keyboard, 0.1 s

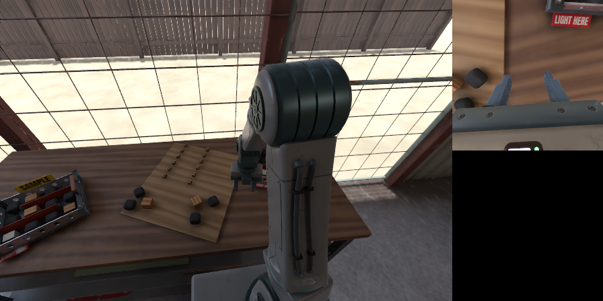R 73 605 441, 0 100 0, 100 0 -8, 54. Base. Camera 1565, 0 68 74, 100 0 0

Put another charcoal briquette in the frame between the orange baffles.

> a25 f1 s12 q1
